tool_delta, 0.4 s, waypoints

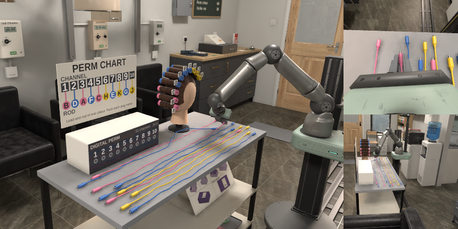R 320 593 1661, 37 71 60, 86 -1 -51, 11. Base. Camera 1429, 1 32 95, 100 -4 0

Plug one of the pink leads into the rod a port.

R511497443523501477489 B500500500
